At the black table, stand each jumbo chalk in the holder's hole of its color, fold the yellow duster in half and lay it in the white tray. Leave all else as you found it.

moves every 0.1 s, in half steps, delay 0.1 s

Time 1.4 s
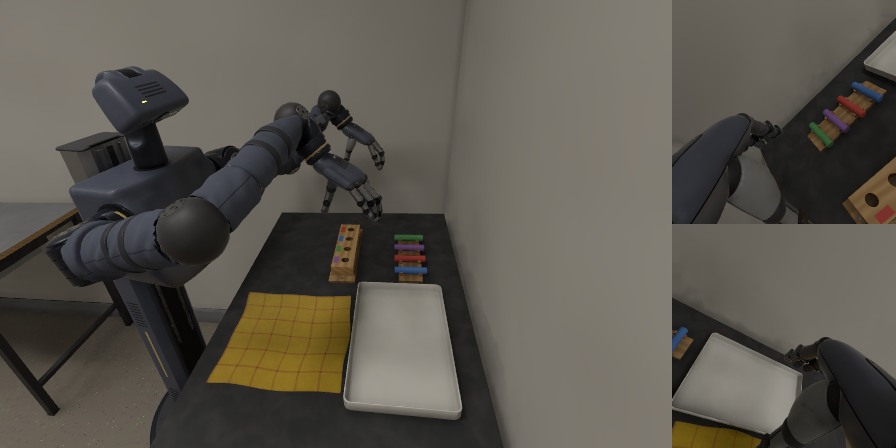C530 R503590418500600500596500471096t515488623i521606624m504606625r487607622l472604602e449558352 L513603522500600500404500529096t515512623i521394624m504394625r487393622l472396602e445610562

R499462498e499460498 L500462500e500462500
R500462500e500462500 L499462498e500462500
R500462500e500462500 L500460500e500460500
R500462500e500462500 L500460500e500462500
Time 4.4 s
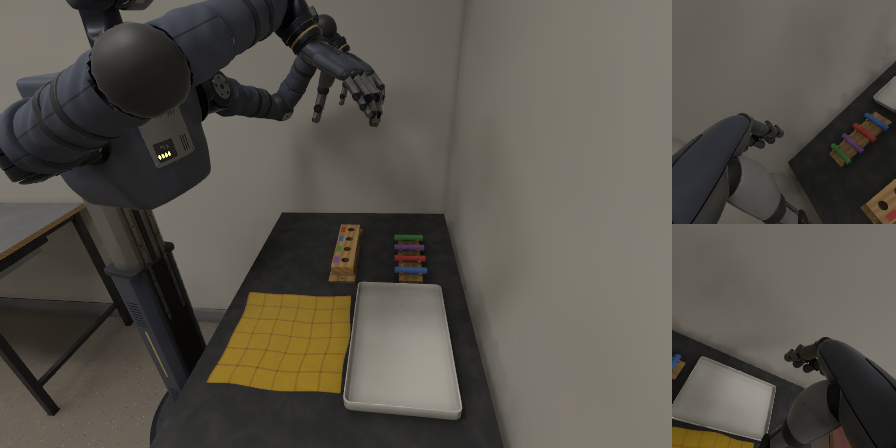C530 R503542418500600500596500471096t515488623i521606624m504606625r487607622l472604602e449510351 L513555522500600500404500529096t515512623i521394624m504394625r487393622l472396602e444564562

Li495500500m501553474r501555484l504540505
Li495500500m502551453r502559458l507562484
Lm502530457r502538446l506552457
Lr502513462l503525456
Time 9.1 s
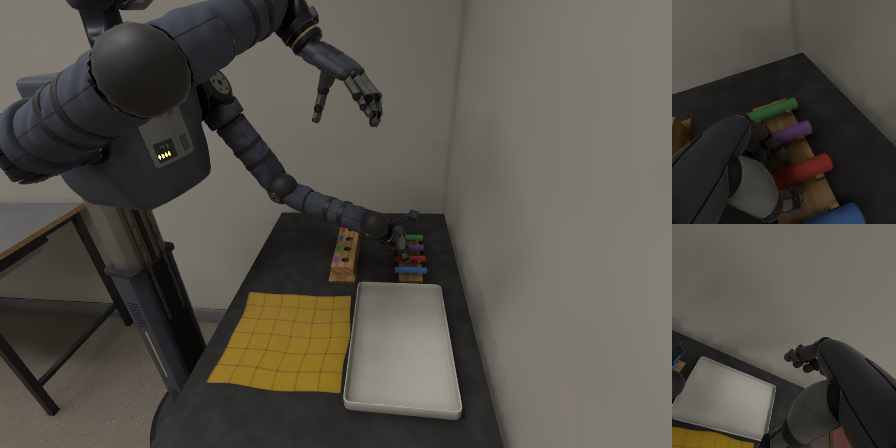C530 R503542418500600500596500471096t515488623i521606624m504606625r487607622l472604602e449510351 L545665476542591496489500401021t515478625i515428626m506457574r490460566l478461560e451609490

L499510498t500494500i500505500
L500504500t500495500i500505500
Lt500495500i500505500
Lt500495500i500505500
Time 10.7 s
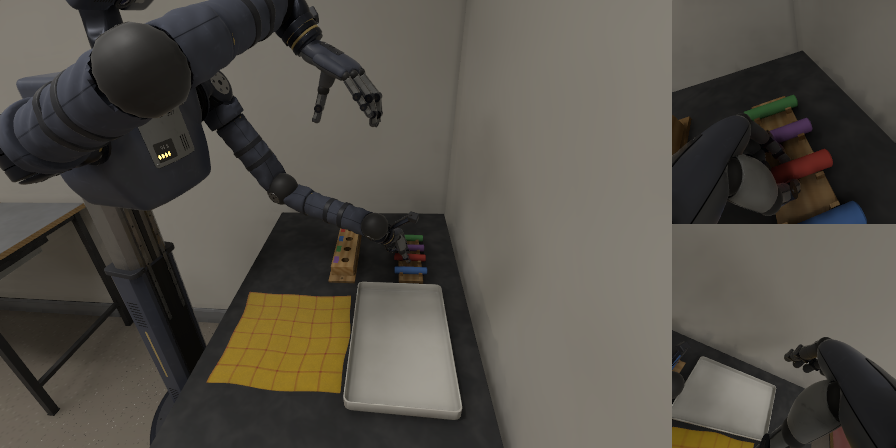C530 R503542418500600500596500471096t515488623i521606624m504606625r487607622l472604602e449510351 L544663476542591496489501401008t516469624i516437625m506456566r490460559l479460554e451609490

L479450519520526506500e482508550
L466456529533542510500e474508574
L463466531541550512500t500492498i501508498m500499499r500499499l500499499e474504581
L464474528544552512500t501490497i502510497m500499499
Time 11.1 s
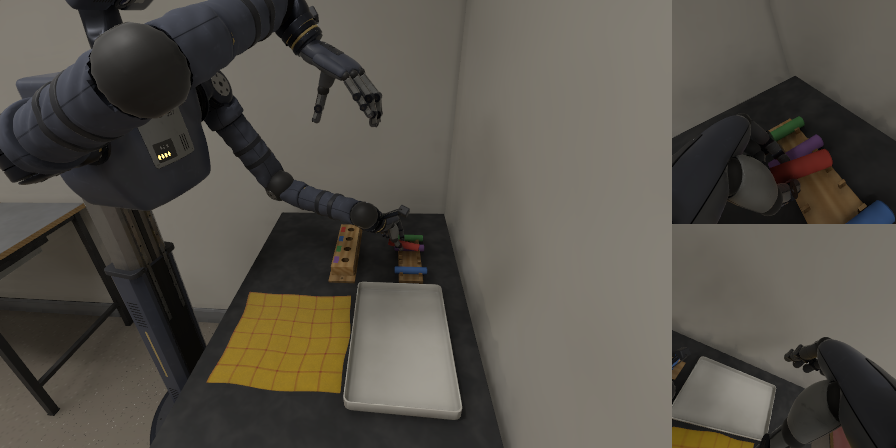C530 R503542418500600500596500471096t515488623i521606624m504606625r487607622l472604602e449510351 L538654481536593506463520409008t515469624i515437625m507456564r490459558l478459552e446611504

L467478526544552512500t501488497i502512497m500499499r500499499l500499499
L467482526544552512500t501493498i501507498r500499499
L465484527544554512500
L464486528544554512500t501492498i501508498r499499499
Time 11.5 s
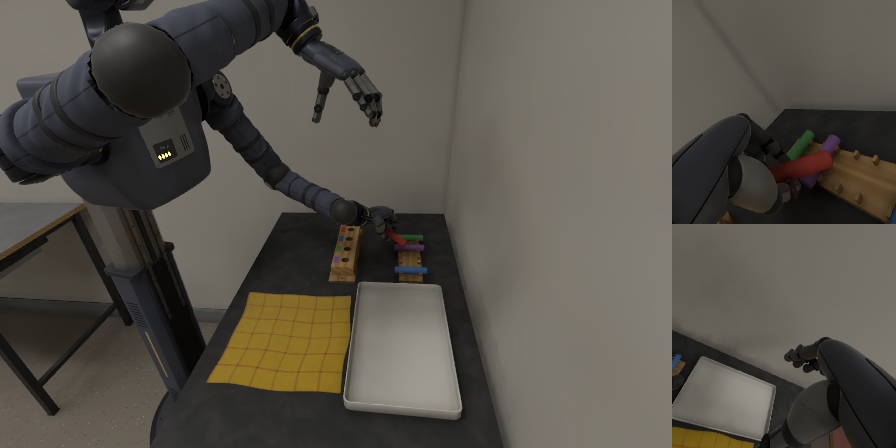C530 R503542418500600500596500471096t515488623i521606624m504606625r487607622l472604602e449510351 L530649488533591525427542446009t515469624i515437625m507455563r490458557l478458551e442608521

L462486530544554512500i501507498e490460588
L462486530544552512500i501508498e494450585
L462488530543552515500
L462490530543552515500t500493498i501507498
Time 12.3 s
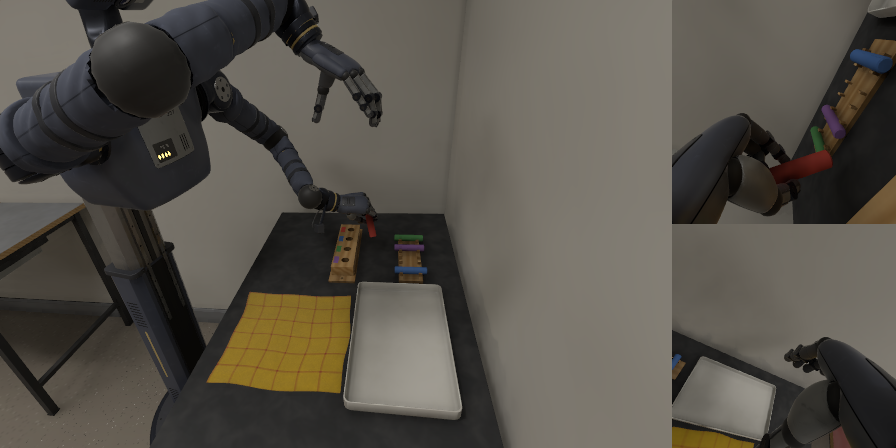C530 R503542418500600500596500471096t515488623i521606624m504606625r487607622l472604602e449510351 L515644501546574549412532536009t515469624i515437625m507455563r489457556l478458551e438584553

L460492533542552513500t501492498i501507498
L458494534542552513500i501508498
L455496537536544512500i501507498
L457496537527532509500
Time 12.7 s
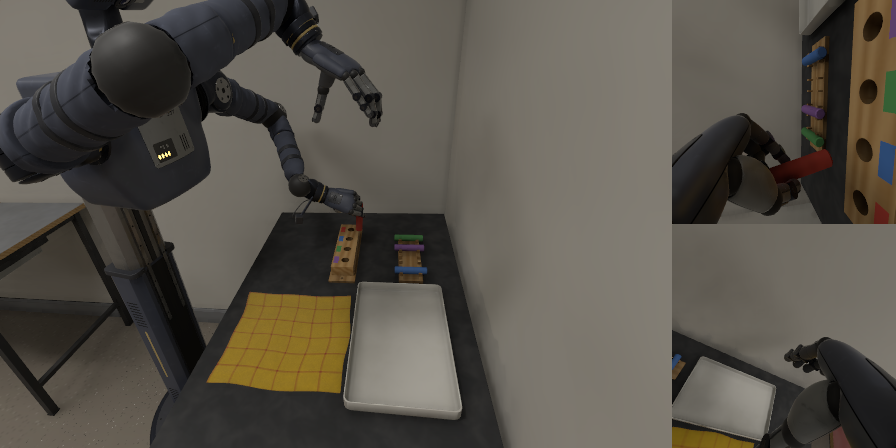C530 R503542418500600500596500471096t515488623i521606624m504606625r487607622l472604602e449510351 L506643508558564550430508571008t516469624i515437625m507455563r489457556l478458551e437567564

L463500531518520505500
L474504522508510502500
L486504511
hold
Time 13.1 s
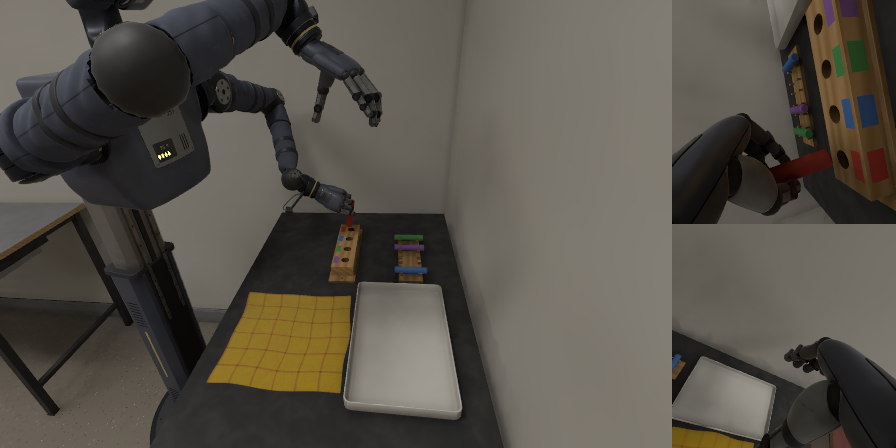C530 R503542418500600500596500471096t515488623i521606624m504606625r487607622l472604602e449510351 L500643513562561549437500578008t516469624i515437625m507455563r489457556l478458551e436560566

hold
hold
L504508502497500502500
L507516507493500504500
L511520510
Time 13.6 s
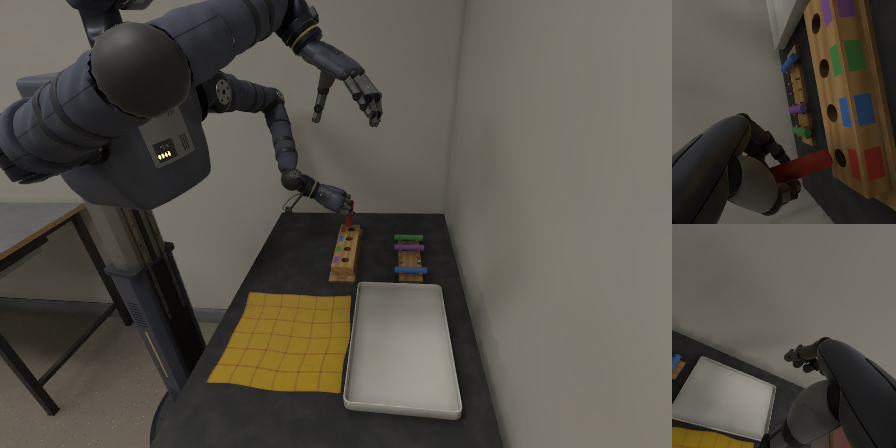C530 R503542418500600500596500471096t515488623i521606624m504606625r487607622l472604602e449510351 L501644514561563549437501578008t516469624i515437625m507455563r489457556l478458551e436560566

L511518510
L510516508
L509514506
L499514498505500492500
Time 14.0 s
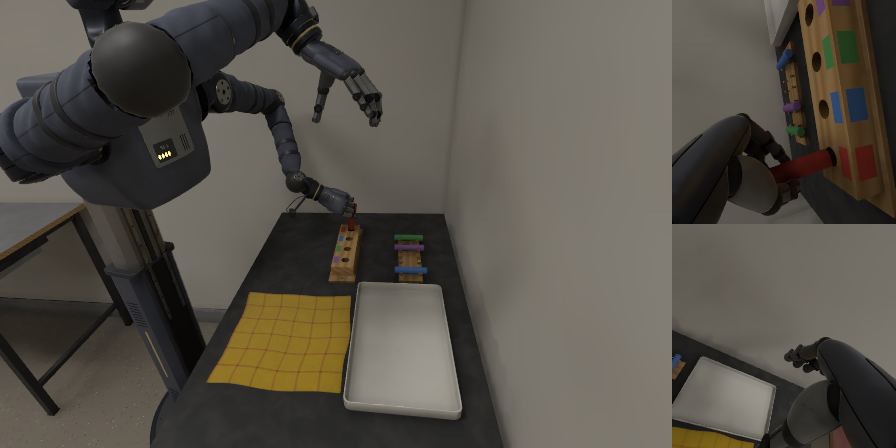C530 R503542418500600500596500471096t515488623i521606624m504606625r487607622l472604602e449510351 L503648516561564548437501578008t516469624i515437625m507455563r489457556l478458551e436562566

L490514492512500485500
L486520490515500483500t500492498i501508498e495546484
L489522490514500481500t500493498
L493524493512500485500
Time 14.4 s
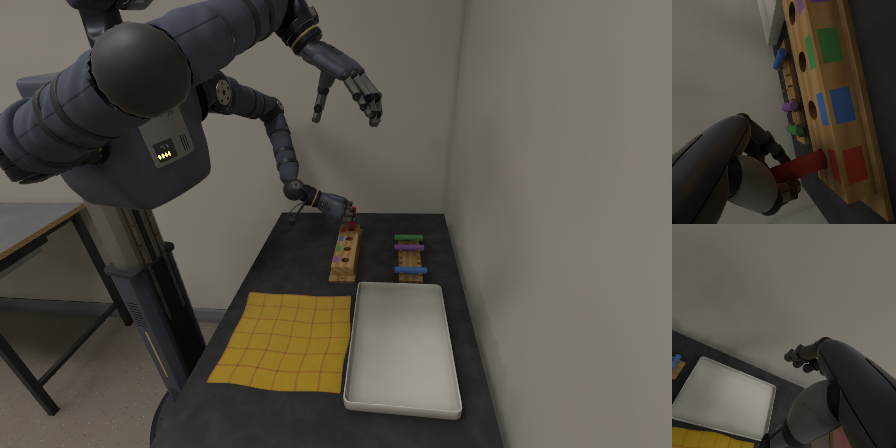C530 R503542418500600500596500471096t515488623i521606624m504606625r487607622l472604602e449510351 L502652514567551553437502578008t515469624i515437625m507455563r489457556l478458551e435571563

L492524495508500490500
L496518498504500495500
L497512499
L500506500
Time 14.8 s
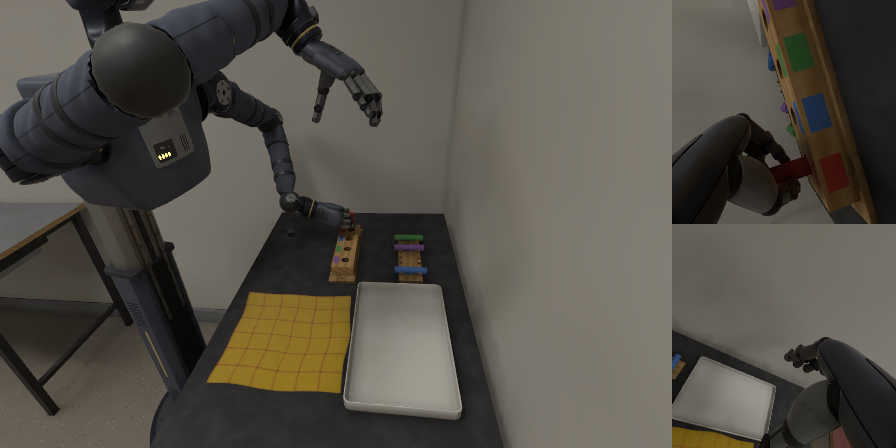C530 R503542418500600500596500471096t515488623i521606624m504606625r487607622l472604602e449510351 L501656514570546555438502578009t515469624i515437625m507455563r489457556l478458551e433576561

hold
hold
hold
L500500500t500496499i501504499
Lt500499500i500501500
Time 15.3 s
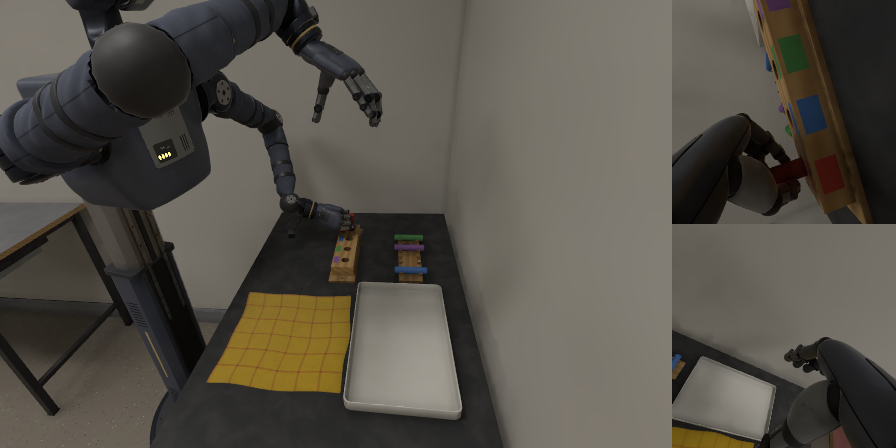C530 R503542418500600500596500471096t515488623i521606624m504606625r487607622l472604602e449510351 L501656514570547555437501578009t515470624i515437625m507455563r489457556l478458551e433576560

Lt500502500i500498500
L499500498t500503500i500497500
L495496496t500504500i500496500
L489490490t500507500i500493500m500500502r500501502l500500501
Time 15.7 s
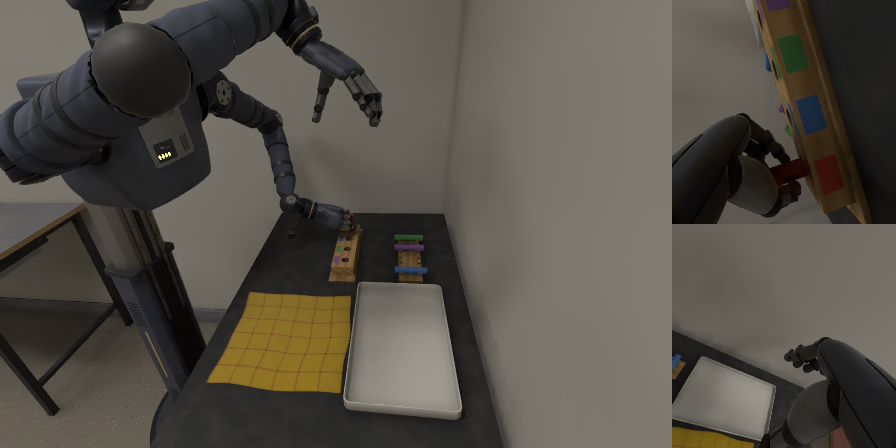C530 R503542418500600500596500471096t515488623i521606624m504606625r487607622l472604602e449510351 L500656513570547555438502578013t515473624i515434625m507455563r489457556l478458551e433576560

L479484483500498500500m500501505r501503503l500500503
L474480471496494498500m500500506r500502506l500501504
L492480451482482495500i500498500m500500506r500501504l501502506
L518482436468470492500m500500505r500500503l501502504
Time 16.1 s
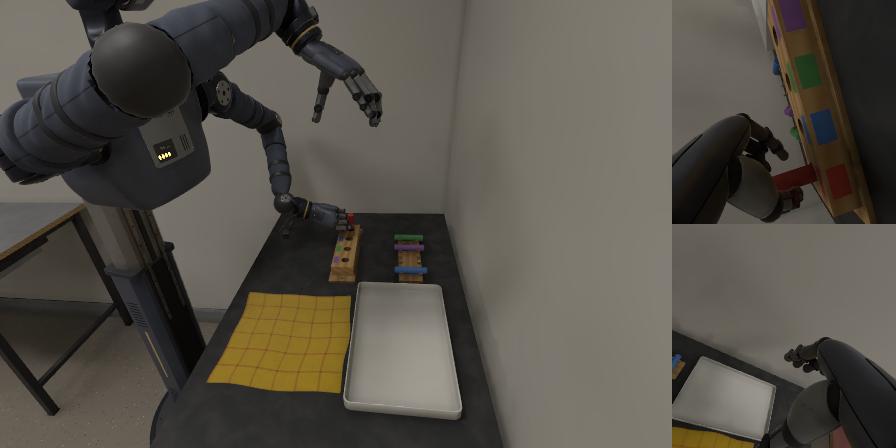C530 R502542418500600500596500471096t515488623i521606624m504606625r487607622l472604602e449510351 L497652507567549556433507574022t515478624i515428625m507456569r490460561l478460556e432579559

L533486438460460490500m500501504r500500502l501501503
L537490450456456488500m500500502r500500502
L537494457455454486500m500500502r500500502l500500501e501564440
L536496460455454486500r500500502l500500501
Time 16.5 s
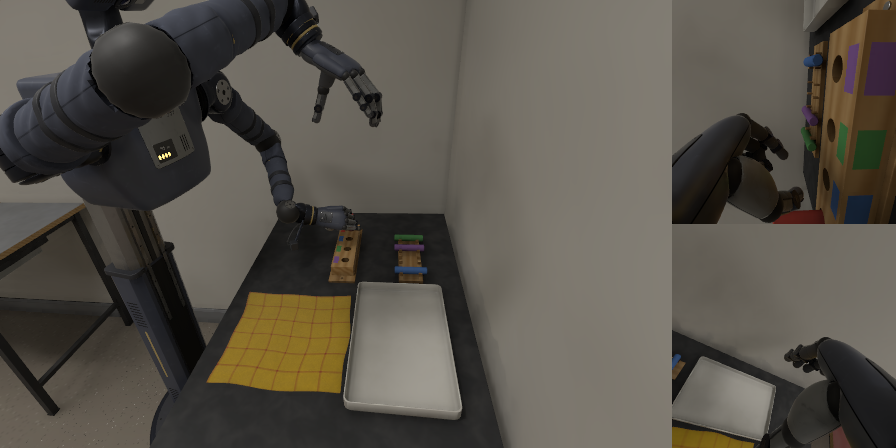C530 R503542418500600500596500471096t515488623i521606624m504606625r487607622l472604602e449510351 L504651496554562558416532544022t515478624i515427626m507456573r490460564l479461559e431594548

L537496462455454486500r500500502
L538498463455454486500
L539498465454454487500
L539498465454454487500
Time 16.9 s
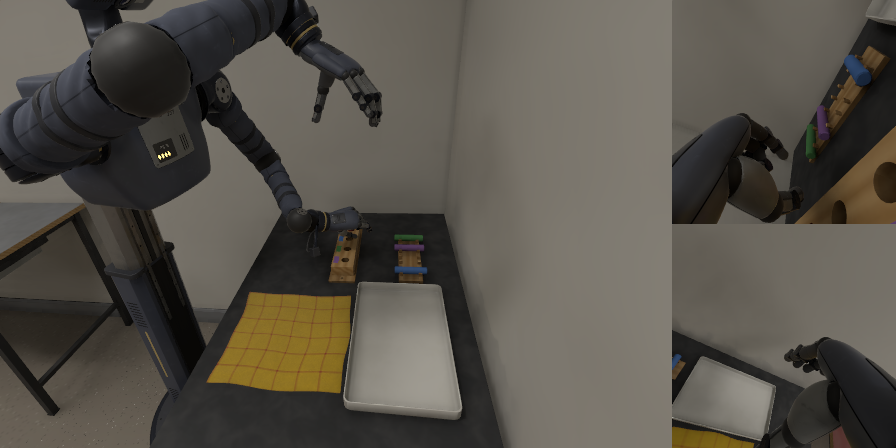C530 R503542418500600500596500471096t515488623i521606624m504606625r487607622l472604602e449510351 L512651488541576551412548500022t515478624i515427626m507456574r490460566l478461559e432605532

L539498465455454486500
L538500466456454488500e517530420
L539500468456454488500e521524422
L539500468454454487500e520518420
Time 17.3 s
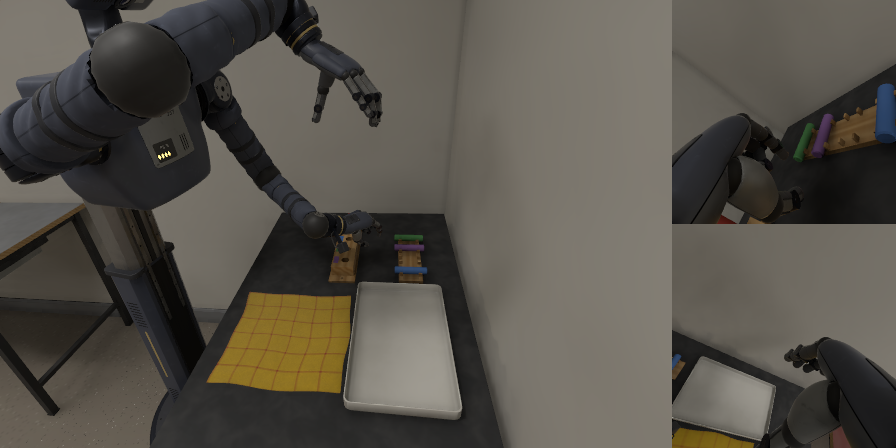C530 R503542418500600500596500471096t515488623i521606624m504606625r487607622l472604602e449510351 L521652479534588534428547449022t515478624i515427626m507456574r490460566l478461559e435612515

L539500468454454487500e518514421
L539502468455454486500e521508422
L539504468455454486500
L537504469455454486500
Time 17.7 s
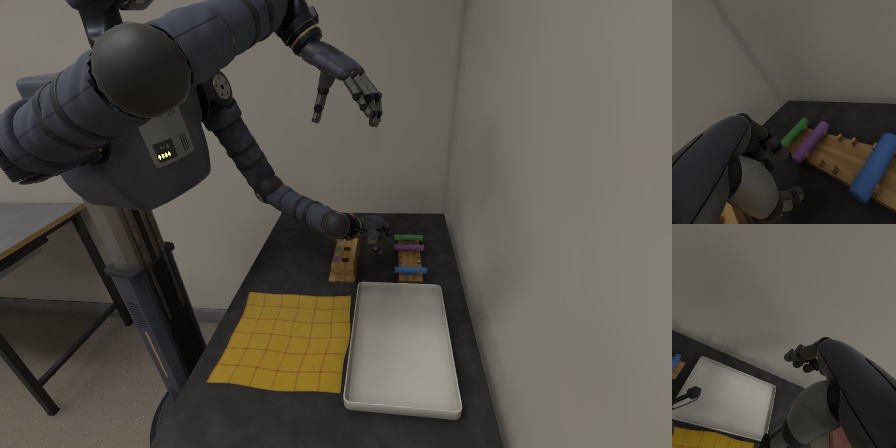C530 R503542418500600500596500471096t515488623i521606624m504606625r487607622l472604602e449510351 L528652473534593517451533419022t515478624i515427626m507456574r490460566l478461559e439614498

L540504469455454489500
L542506466456456488500
L544508464465464490500
L542510466473474491500
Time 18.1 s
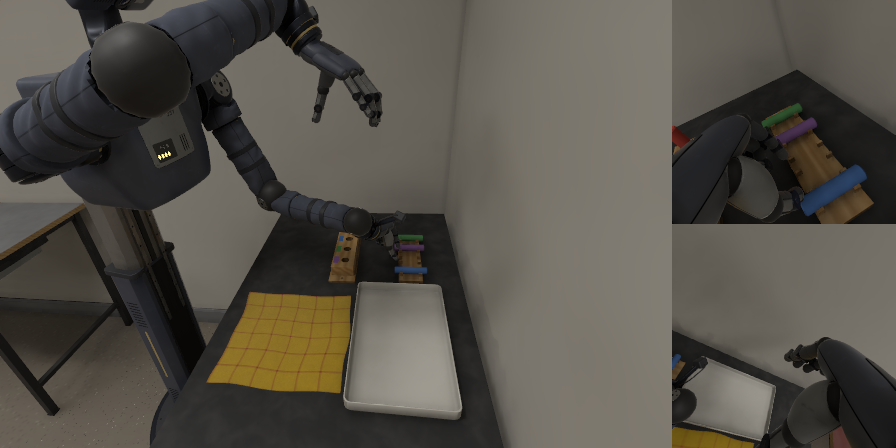C530 R503542418500600500596500471096t515488623i521606624m504606625r487607622l472604602e449510351 L537654465540592499482507402022t515478624i515427626m507456574r490460566l478461559e445612484

L534510471483484496500
L525510479492494498500
L512506490499498498500
hold
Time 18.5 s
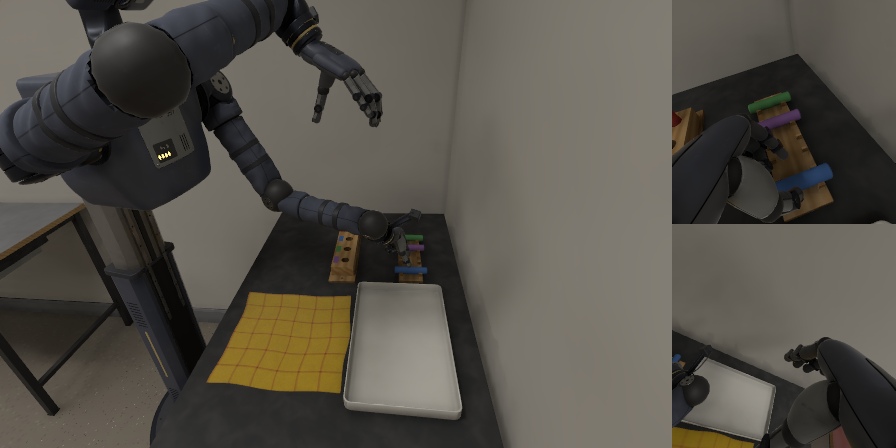C530 R503542418500600500596500471096t515488623i521606624m504606625r487607622l472604602e449510351 L543656460542591495489500401022t515478624i515427626m507456574r490460566l478461559e450608478

hold
hold
L501510502
L501522502
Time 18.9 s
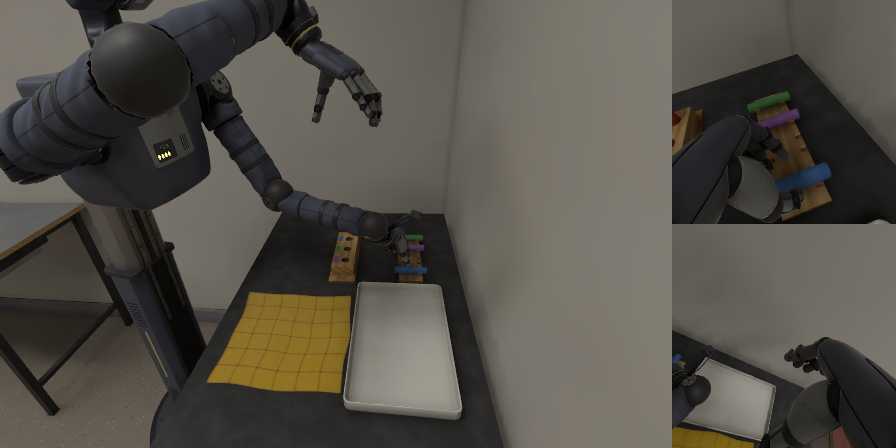C530 R503542418500600500596500471096t515488623i521606624m504606625r487607622l472604602e449510351 L543657460542591496489500401022t515478624i515427626m507456574r490460566l478461559e450608477

L501532502
L499536503
L499532503
L498526501t500496500i500504500
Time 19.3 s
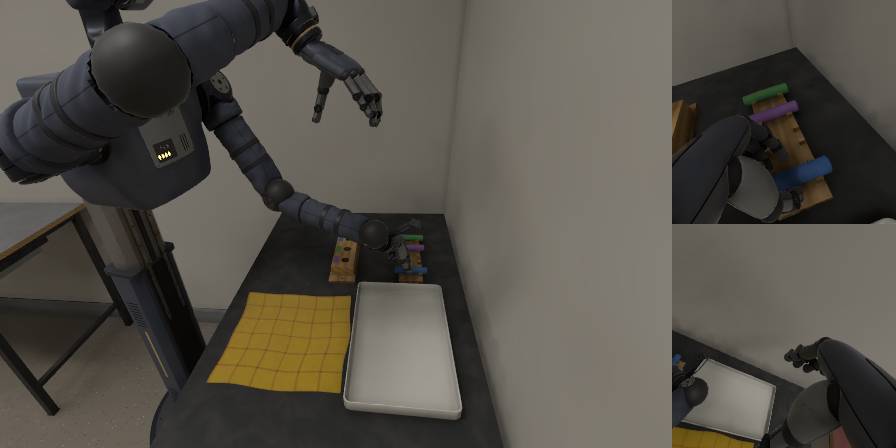C530 R503542418500600500596500471096t515488623i521606624m504606625r487607622l472604602e449510351 L543664461542591496489500401022t515478624i515427626m507456574r490460566l478461559e451608477

L500518500t500495500i500505500
L500510500i500505500
L500504500t500496500i500505500
Lt500497500i500505500
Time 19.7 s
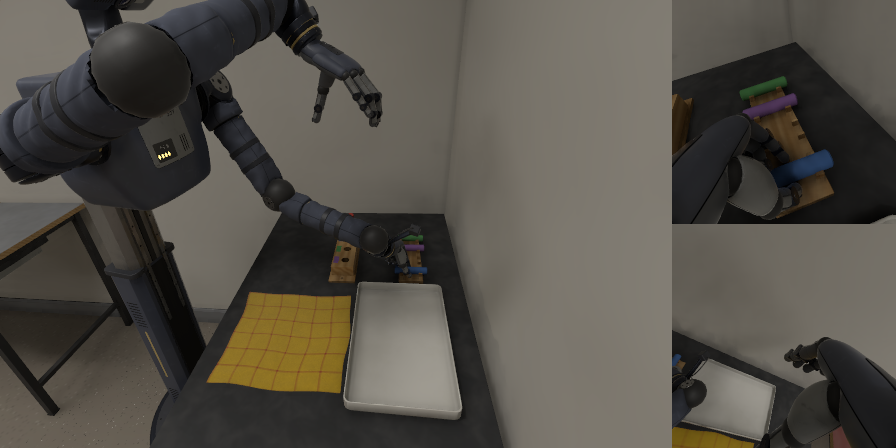C530 R503542418500600500596500471096t515488623i521606624m504606625r487607622l472604602e449510351 L543666461542591496489500401015t515474624i515433626m507456574r490460566l478461559e451608476

Lt500496500i500505500
L500502500498500501500t499496500i500506500
Lt499496500i500506500
L500502500t500498499i500505498
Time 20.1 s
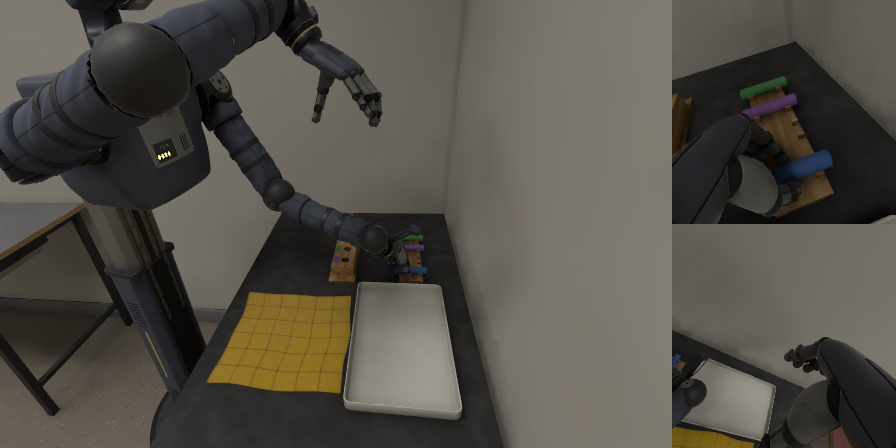C530 R502542418500600500596500471096t515488623i521606624m504606625r487607622l472604602e449510351 L543666461542591495489500401010t515471625i515437626m507456574r490460566l478461559e451608476

Lt501491497i501511496m500500498r500499498l501500498
Lt502484495i503516494m500500497r500500497
Lt501487497i502511497l501500497
Lt501487496i502512496m500500497r500500497
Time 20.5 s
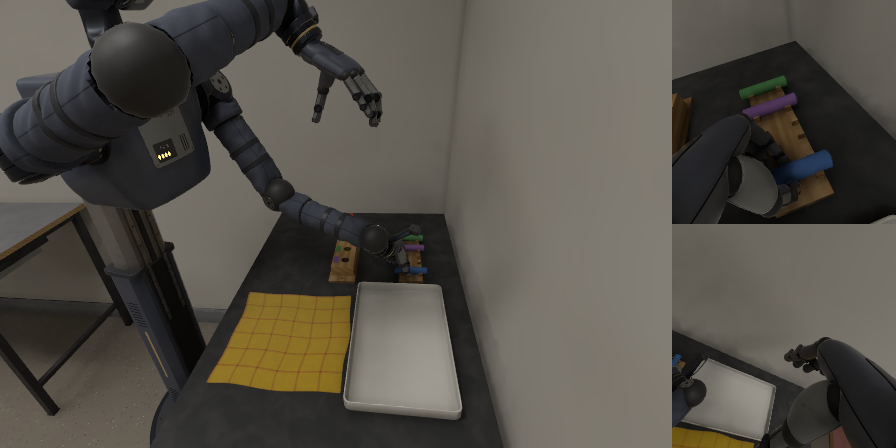C530 R503542418500600500596500471096t515488623i521606624m504606625r487607622l472604602e449510351 L543666461542591495489499401008t515470624i516439625m507456572r490460563l479461557e451608476

Lt501492498i501507498m500500497r500500497l501500498
L500500500t501493498i501506498m500500497l500500498
L500494500m500500497r500500497l500500498
L500484500m500500497l500500498
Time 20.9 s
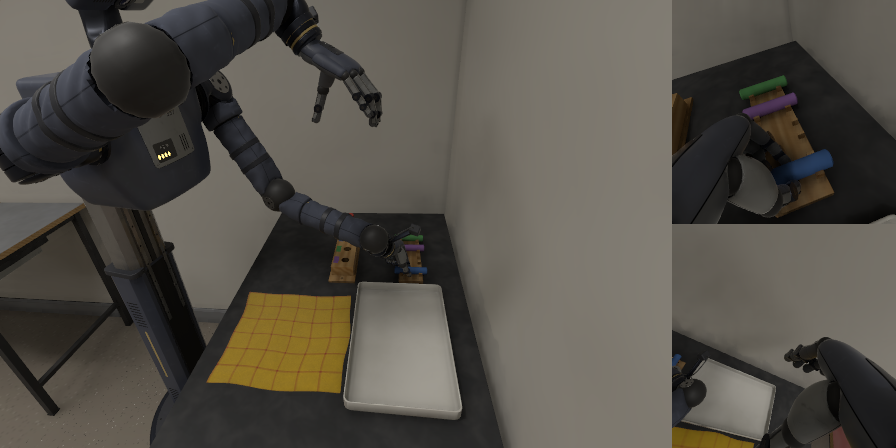C530 R503542418500600500596500471096t515488623i521606624m504606625r487607622l472604602e449510351 L543666461542591495489499401009t516470624i516438625m507456568r490460560l479460555e451608476

L498468504503504501500m500500497r500499498l500499498
L491456508508510502500m500500497r500499498e489510527
L479450519522526505500m500500497l500499499e487516556
L468454528534540509500i501508498m500499498r500499499l500499499e483516580
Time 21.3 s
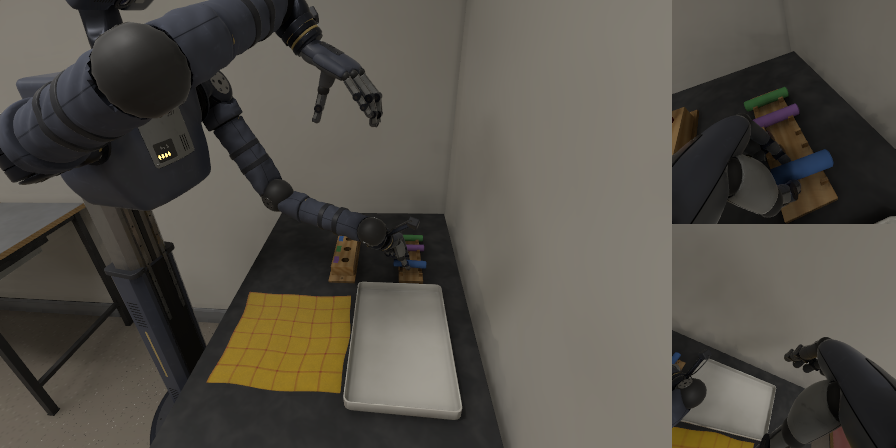C530 R503542418500600500596500471096t515488623i521606624m504606625r487607622l472604602e449510351 L541657463540592498480507402009t516470624i516438625m507456565r490459558l479459553e449610482

L461466532541550512500t501491498i501510497r500499499l500499499e479514585
L464476528542552513500t501489497i501512496l500499499e476510577
L465480527544554512500t501487497i502513496m500500499r499499499e472508571
L465482527544554512500t501485496i502514496l500500499e475502576
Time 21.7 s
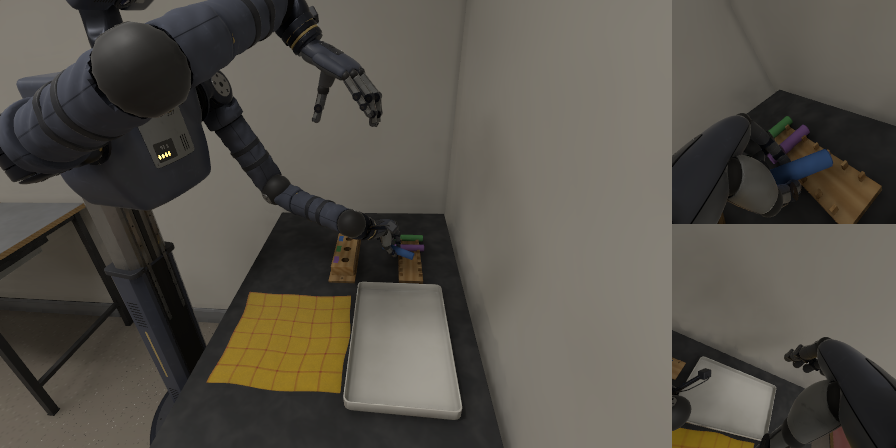C530 R503542418500600500596500471096t515488623i521606624m504606625r487607622l472604602e449510351 L532651470533593516440533427009t516470624i516438625m507455563r490458557l478458551e444612499

L465484527544554512500t502484495i503516495r500499499
L465484530544552512500t501487496i502514496r500499499
L465486530544552512500t500492498i501508497
L464488528544554512500t501490498i501510497
